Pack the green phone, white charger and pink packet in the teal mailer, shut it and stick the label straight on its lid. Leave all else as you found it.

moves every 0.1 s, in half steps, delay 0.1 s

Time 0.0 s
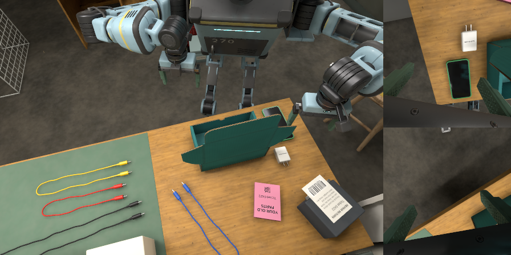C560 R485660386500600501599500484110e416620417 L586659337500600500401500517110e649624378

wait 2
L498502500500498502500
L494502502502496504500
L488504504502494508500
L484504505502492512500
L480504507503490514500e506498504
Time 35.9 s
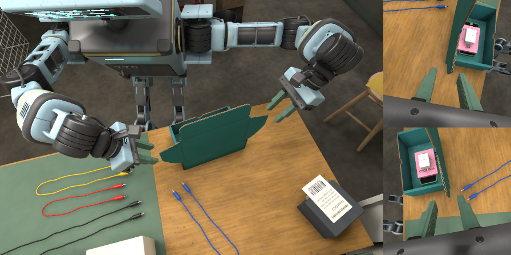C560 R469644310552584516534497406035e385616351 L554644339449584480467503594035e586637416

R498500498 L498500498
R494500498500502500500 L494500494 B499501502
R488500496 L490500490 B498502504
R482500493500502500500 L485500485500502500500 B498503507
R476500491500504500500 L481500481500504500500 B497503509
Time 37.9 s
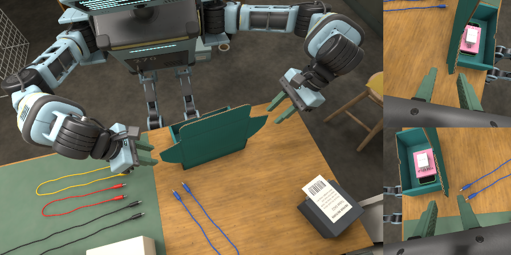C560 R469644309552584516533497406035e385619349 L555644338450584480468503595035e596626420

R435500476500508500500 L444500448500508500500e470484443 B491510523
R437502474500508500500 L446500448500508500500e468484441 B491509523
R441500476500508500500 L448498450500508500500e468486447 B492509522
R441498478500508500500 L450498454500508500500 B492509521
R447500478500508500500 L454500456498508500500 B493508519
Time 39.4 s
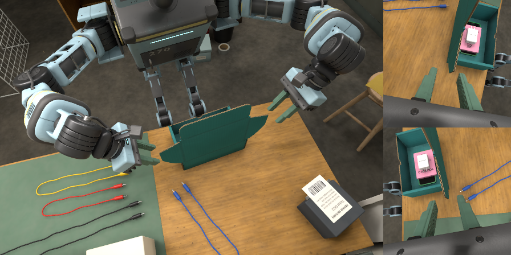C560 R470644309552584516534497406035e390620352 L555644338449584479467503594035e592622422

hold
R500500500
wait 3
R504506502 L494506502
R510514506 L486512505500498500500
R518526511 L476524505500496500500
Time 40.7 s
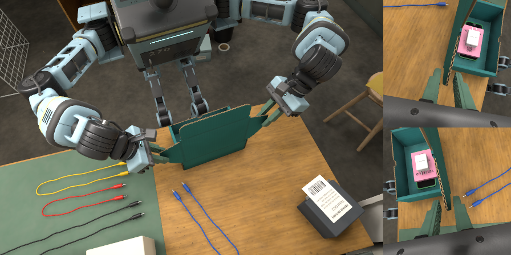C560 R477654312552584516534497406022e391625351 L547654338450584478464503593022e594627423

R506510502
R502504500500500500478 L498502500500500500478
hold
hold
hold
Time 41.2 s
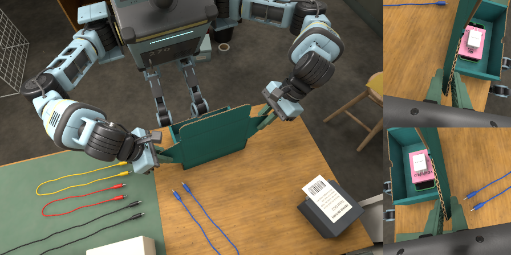C560 R478656312552584516534497406003e391626351 L546656337450584478463503593003e594627422

R500500502500502500500 L500500500500498500500
R498500506500516498500 L498502504500486500500
R498500512500530498500 L494502510500470500500e519488531
R497500518500544498500 L491502516500458500500e523480539
R497498522502552498500 L487502516500450502500
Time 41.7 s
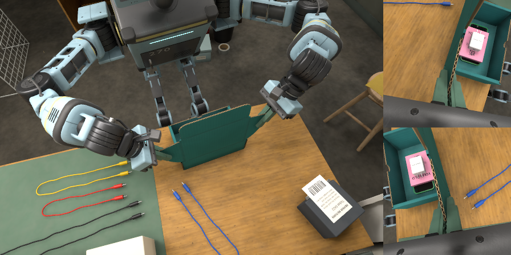C560 R478656314554584508519496402002e384625353 L545656339454583470450504586002e597625428

R501498524502560498500e457468522 L485502515500442502500
R505498524502566496500 L481502515500436502500
R507498526502566496500 L479502515500434502500
R511498524502566498500 L478502511502434502500
R515498523502566498500 L476502507502434502500
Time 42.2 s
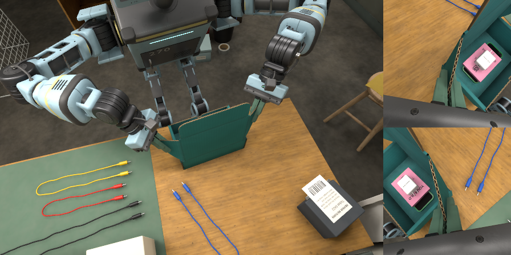C560 R478657320551583476462497408002e377616358 L541656343476582448411503546002e599618434

R517498521502566498500 L474502505500436500500e469460471
R519498519502566498500 L474502503500436500500e459456462
R521498517502566498500 L472500499502436502500e450460452
R524500513502562498500 L474500497500440502500e444466448
R524500511502558496500 L474500495500444502500e442472448
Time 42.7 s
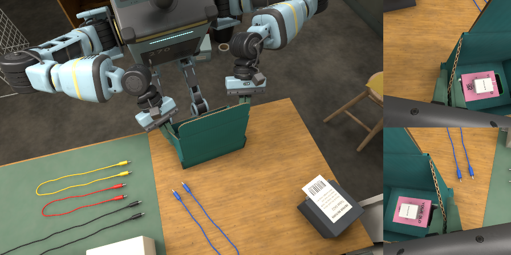C560 R482657325529582451415499448002e391606357 L535656344509582443401501486002e588608424

R522500509498552496500 L476502495496450502500e446478454
R518504511494542494500 L478504497492460500500
R511508514486526491500 L482508503484476495500
R505512518478510489500e514492503 L486512509476490493500
R499516520470500487500e504496502 L487518516470500489500
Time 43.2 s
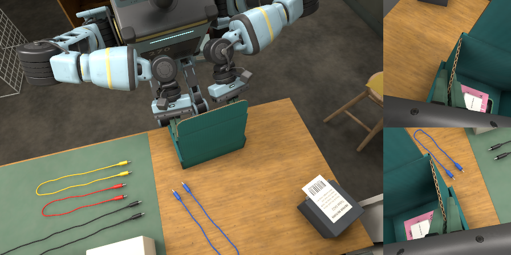C560 R485658328511576436401502484002e404601357 L531657344531576443413498450002e579604416

R497520524465498485500e508504498 L487522520464502487500
R497524524462494487500e514514493 L489526520463506485500
R497526522464490489500e516518491 L491528518465510483500
R495522518468482493500e508516492 L495524514471516481500
R493518514476476501500 L500520512481524479500
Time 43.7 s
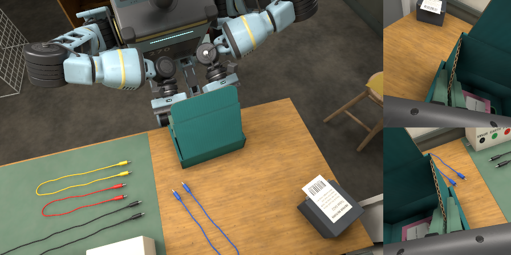C560 R483663332519550416402506481002e406603356 L529662349537551422412493454002e578606414

R498512510486478505500 L502514506493520484500
R502506506496486502500 L500508502498510492500
R506502504502492500500
hold
L496504498502502500520
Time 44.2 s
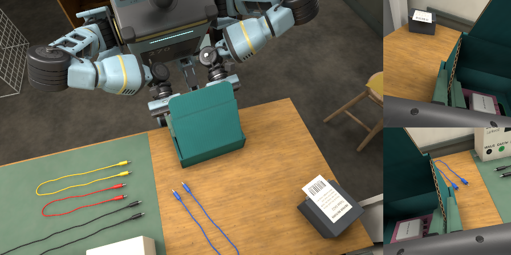C560 R481665333527538412404500471002e406605355 L530665351532538414407498464002e579608415

hold
hold
hold
L500500498500500498508
L498498506504500500500
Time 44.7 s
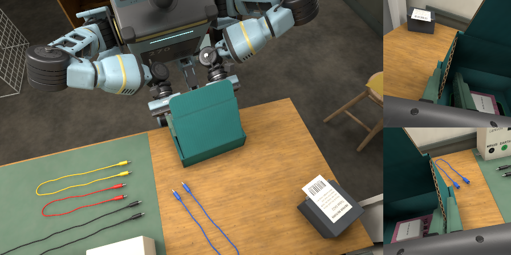C560 R482665333529539413405501469002e405605355 L529665351531539414406499465022e579608414

L495498520510500502500e502484510
L489494540516500507500
L480490557522500507500
L476476555522506505500e513484523
L475458535514516503500e525494529
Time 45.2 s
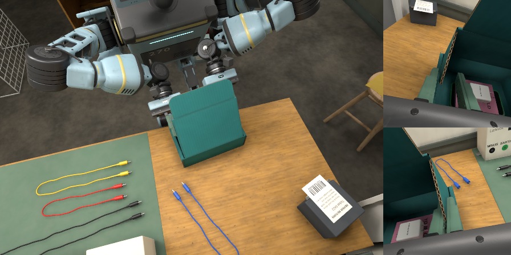C560 R482665334529539413405501468002e405605355 L526663361529551419406500466030e581604418

L469434519512530498500e541504540
L462410511512546494500e548516546
L454400506513562484500e544504552
L448404502509574474500e530482553
L444418496507578466500
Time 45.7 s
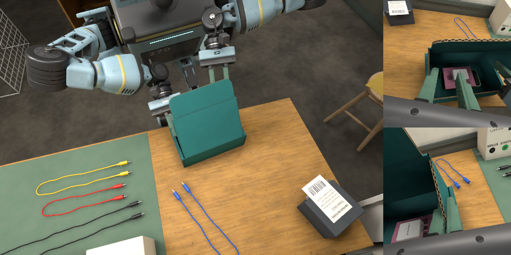C560 R482665334530539413405501468002e405605355 L517645365505559420400507499030e589605428

L444434488506576460500
L445456476504574454510e483498477
L445476464504570446500e466502451
L450490458502566444500
L453494460500558446500
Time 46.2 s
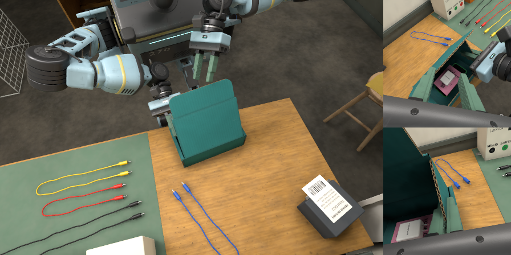C560 R482665334529539413405501468002e405605355 L501629360477570432437543565040e584601424

L465496467500546456500
L477498477499532470500
L488500488501518484500
hold
L500500498
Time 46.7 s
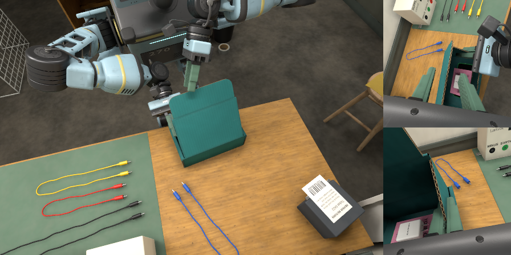C560 R482665334530539413405501468002e405605355 L494629353478577440475555579040e576599418

hold
hold
L500508496496496500500
L500518492496492502484
L497530482498492502500
L495536474
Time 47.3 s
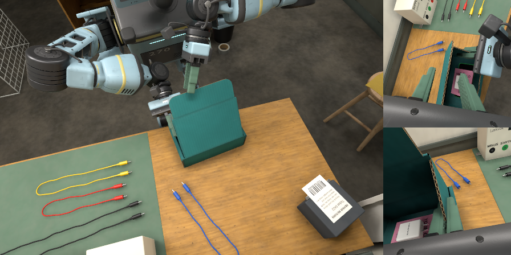C560 R482665334530539413405501468002e405605355 L494631352480575437471557577028e575600416

L493530476e491508486
L495520484
L498508492
L500504498500500500476
hold
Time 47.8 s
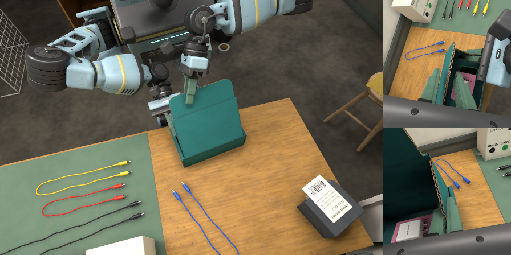C560 R482665334530539413405501468002e405605355 L493637348480575437471557577024e574602414

L500500500
hold
R500502500500500500520
hold
hold
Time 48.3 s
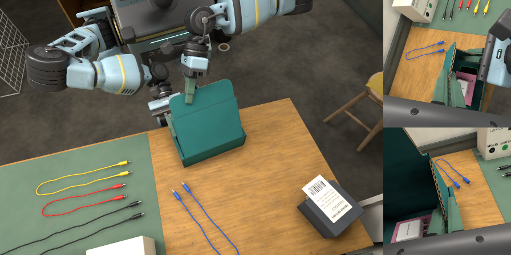C560 R482665334530539413405501468019e405605355 L493637348480575437471557577002e574602414

hold
R498498500502500500508
R496498512506500502500
R489496526512500504500e484502501
R482490545518500507500e476504501
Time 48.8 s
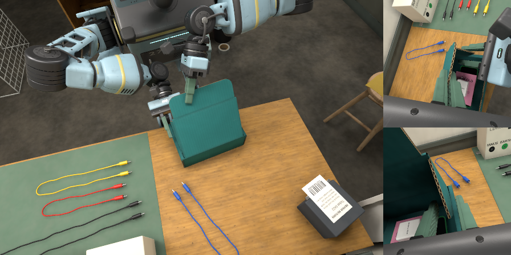C560 R481665335529542414405501468030e403605355 L493637348480575437471557577002e574602414

R476486557522498507500e468496505
R476474549524490501500e438500510 L500502500498500498500
R479462527524482493500e399518512 L498502500496500498500
R476454499529474485500 L498502500494500498500
R471448483535466481500 L498502500494500498500
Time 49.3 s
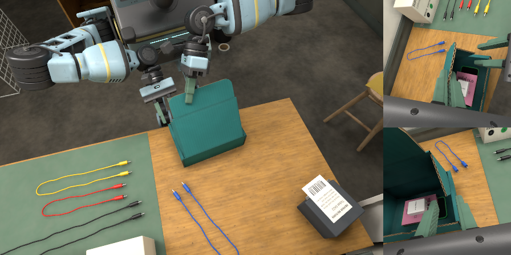C560 R476659346537559428409509460030e382608359 L493637348481574435471559575002e574601414

R457450468533464479540 L498504502490500496500
R438460454529468481540 L498504502488500494500
R424470443527474483540 L498504502486500493500
R418476441525476485540e420568555 L498504502484500493500
R416480443523476487530e444570540 L498504502484500493500
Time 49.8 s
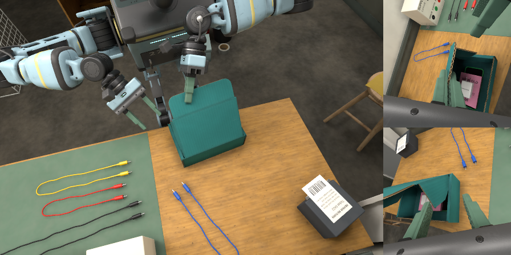C560 R460648335564566461427538443067e349624376 L493637349484567428474568569002e574601415

R420486439527472487500e471558519 L500504502482500493500
R428492433533468483500e494542498 L500504500480500493500
R468516437537462477500e529528461 L500504500480500491500
R524544445541456476500e569532429 L498506502478500491500
R570566455541458476500e600538408 L500506502476500491500
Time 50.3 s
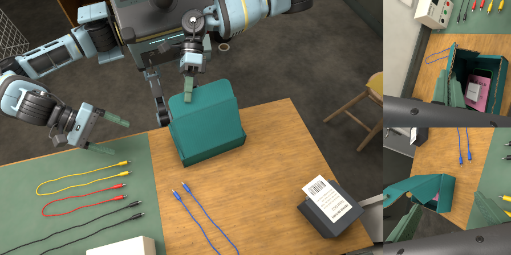C560 R445647319581558501454565440090e352635371 L492638349488555417478580556002e573600414

R591576463539462477500 L500506500478500491500
R589570471533468481500 L500504500480500493500
R579560477527474485500 L500504502484502493500
R569550479523478487500 L500504502486502495500
R566540488518482489500 L500502500486500495500e494498496
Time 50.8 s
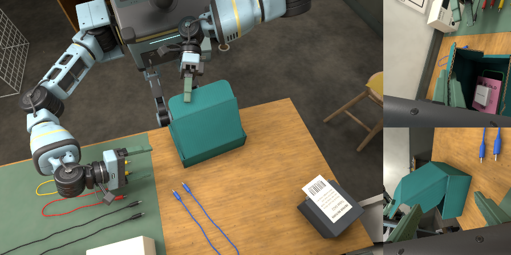C560 R465663311583538541484587453090e378645354 L492640350491542410483589543002e572601413

R566530498512488492500 L500502500488500496500
R550514506506494496500 L500502500490500496500
R534504507 L500502500492500498500
R516500505 L500500500
R506500502
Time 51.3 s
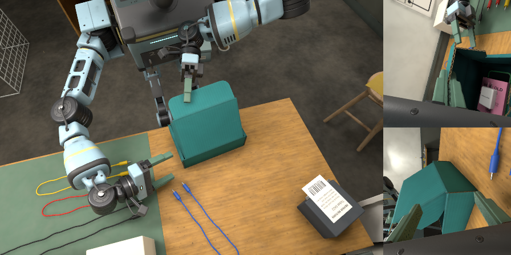C560 R479670311581527553494592461090e398651350 L492640350492534406487593535002e570601411

hold
hold
R508494504498504502500
R518490511498506502500
R537492519
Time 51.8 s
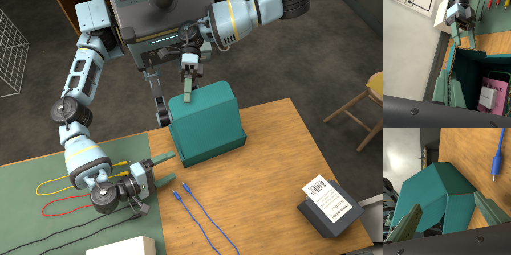C560 R481669312581529551493591460090e396651350 L492640350492534406486593535002e570601412

R555498524 L500500500
R561500528 L500502502490502498500
R553500530 L498504504482504493500
R533500525 L498508504474504489500
R515500523 L498512502466502487500
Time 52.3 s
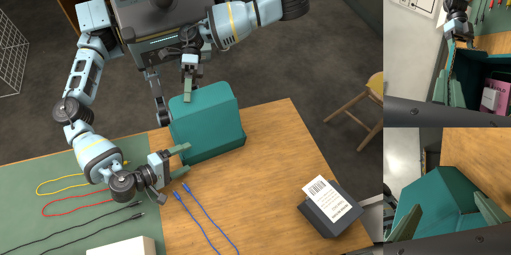C560 R494668318581529550492591460090e399652349 L492641350492529405489595530002e570602411

R503500516 L498516502459502484500e471522471
R498500512e486496501 L498518500453500482500e461524465
Re492494500 L500520498451500482500e455530462
L500522496451500482500e455538462
L502522494453500482500e471552467
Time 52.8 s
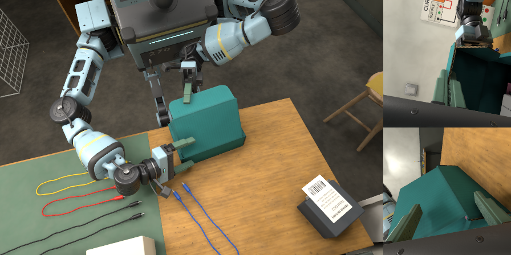C560 R495668322582529549492591460090e396651350 L492645351492486401505599486002e559611401

L502520492461500485500e493568474
L502516494472500489500e505556484
L502512494484500493524e502534492
Le504518498
hold
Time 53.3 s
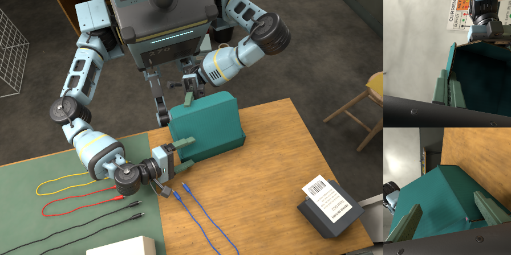C560 R495668322582529550492591460090e396651350 L492648350489459410515589457011e558622397

hold
L500500498504498502500
L502510494518498507500e524520505
R500500500500500498500 L502518492532500511500e550538512
R500500502498500498500 L502518496543500516500e555544518
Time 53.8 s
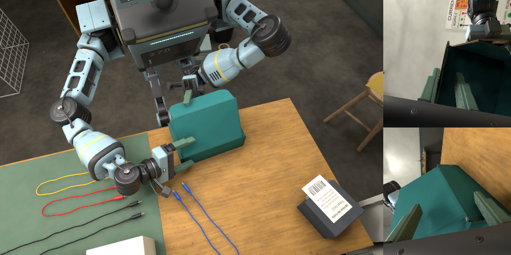C560 R495668322582529550492591460090e396651350 L492649349491467406512593466026e563626398

R498506502496498498500 L500522504551500518507e541522516
R498502504492496496500e496502500 L498526510555500520500e527504517
R498502506490496494500 L496536512559500520512e526502513
R498498508486494491500 L496536512559500522500e524496513
R498504508484494489500 L495544516561500522507
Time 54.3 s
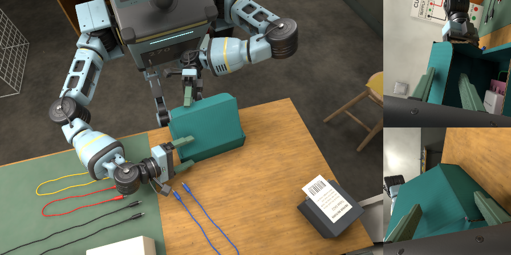C560 R495668323582529550497588453090e395651350 L491655351492512401495599512043e571628402

R498504508484494489500 L495546518559500520500
R498502508482494489500 L493544520557500520500
R500502508482492489500 L493538518551500518500
R498504510480492487500 L495532516543500516500
R498508512480492487500 L498528512534498511500
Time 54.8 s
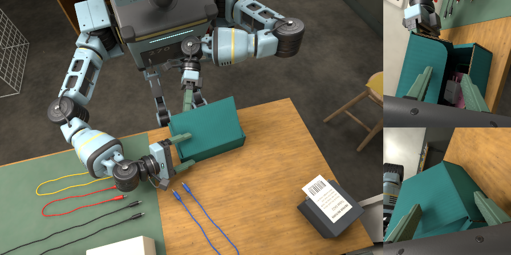C560 R494668324582528549508580441090e394653351 L489664357486552415481582553050e574630404

R496508510478492487500 L498528510524498507503
R496508510478492487500 L498532508514498505500e498508498
R496510510478492489500 L500534506
R498510508478492489500 L500534506
R498508508478492489500 L500528506
